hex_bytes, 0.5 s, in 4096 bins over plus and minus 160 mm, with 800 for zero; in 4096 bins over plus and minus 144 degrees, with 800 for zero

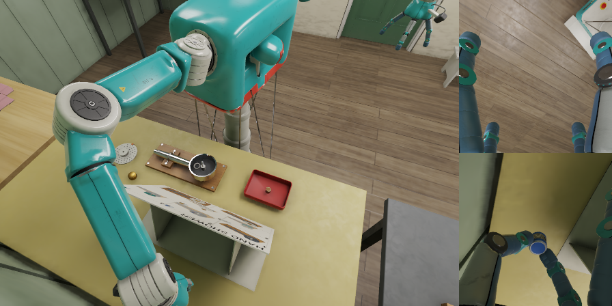R -132 628 53, 1 100 -2, 75 1 66, 14, tips 0 -12 124, 89 0 114, 0 15 123, -93 0 111. L 613 466 843, -1 100 0, -58 0 -82, 126, tips 0 73 123, 73 0 123, 0 -73 123, -73 0 123. Base. Camera 792, -2 81 59, 100 2 0

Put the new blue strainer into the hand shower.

89D8D62A58018047DFFFE800800800800800800800800800800800800800800800800800800000800800800800800800800800800800800800800800800
